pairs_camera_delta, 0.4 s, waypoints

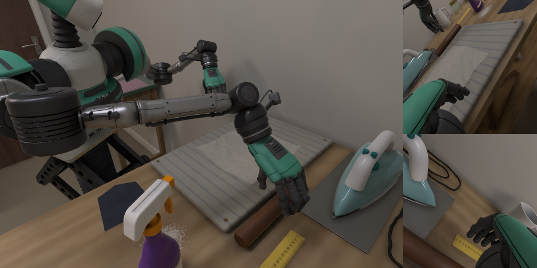R 166 128 498, 5 85 52, 67 36 -65, 62, tips 15 8 125, 21 86 126, 4 84 125, -12 85 122, -27 88 109. L 38 -121 922, 5 85 53, -21 -51 84, 96, tips 15 12 123, 21 -106 124, 4 -106 125, -13 -107 122, -28 -104 102. Base. Camera 467, -5 -85 -52

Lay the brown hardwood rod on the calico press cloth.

R: position x=-3 y=+40 z=+29 rotation rx=+0.0 ry=+0.4 rz=+0.3 grip=-10 thumb thumb_x=+0 thumb_y=+5 thumb_z=+0 index index_x=+0 index_y=-6 index_z=+0 middle middle_x=+0 middle_y=-5 middle_z=+0 ring ring_x=+0 ring_y=-5 ring_z=+0 little little_x=+0 little_y=-6 little_z=+0 | L: position x=+0 y=+0 z=+0 | base forward=+0 left=+0 turn_left=+0.0
